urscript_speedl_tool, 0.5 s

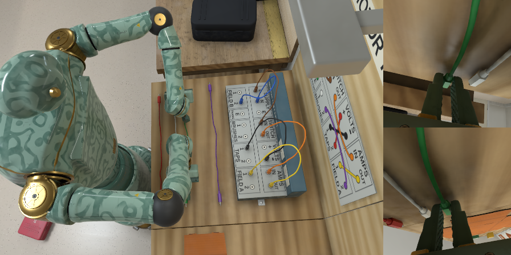R -111 1087 186, 3 73 -69, 100 0 5, 12. L -136 1086 627, -3 72 69, -100 2 -7, 12. Base. Camera 1109, -7 92 39, 100 8 0

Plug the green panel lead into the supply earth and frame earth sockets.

speedl(in_tool([-0.054, 0.016, -0.117, 0.00, 0.39, 0.33]), a=5) # right
rq_move(255) # right
speedl(in_tool([-0.058, -0.034, -0.123, 0.01, 0.41, -0.43]), a=5) # left
rq_move(255) # left
set_base([0.000, 0.000, 0.000])
